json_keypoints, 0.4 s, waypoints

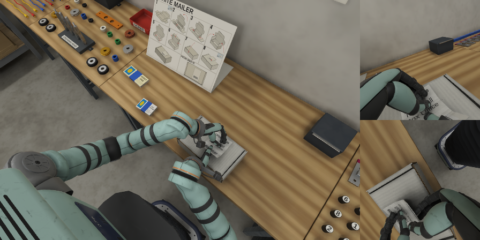R 439 -17 959, 95 13 -27, -27 2 -96, 14, tips 12 25 104, 18 53 105, 4 51 105. L 500 -28 933, -6 -53 -85, -99 13 -1, 6, tips 12 -29 105, 17 -48 106, 4 -46 104. Base. Camera 213 -143 1678, 32 35 -88, 63 -77 -8
{"right": {"points": [324.5, -32.8, 990.9, 443.8, -17.2, 975.7, 434.5, -16.4, 942.6], "thumb": [12.2, 24.9, 104.4], "index": [17.8, 52.5, 104.8], "middle": [3.6, 51.2, 105.2]}, "left": {"points": [506.6, 35.2, 1034.6, 486.9, -26.3, 932.7, 512.2, -29.5, 932.9], "thumb": [12.3, -28.5, 104.9], "index": [17.4, -47.7, 105.5], "middle": [3.7, -45.7, 104.3]}, "base": [0.0, 0.0, 0.000]}

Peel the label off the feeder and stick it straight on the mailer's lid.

{"right": {"points": [308.2, -31.7, 991.4, 427.5, -16.1, 976.3, 418.0, -15.2, 942.7], "thumb": [12.3, 25.0, 104.4], "index": [17.5, 53.1, 105.2], "middle": [3.7, 52.3, 105.3]}, "left": {"points": [508.4, 34.6, 1028.2, 484.4, -26.3, 926.3, 517.1, -30.4, 926.4], "thumb": [12.5, -30.3, 104.8], "index": [17.4, -47.9, 105.6], "middle": [2.2, -61.9, 110.1]}, "base": [0.1, 0.0, 0.000]}
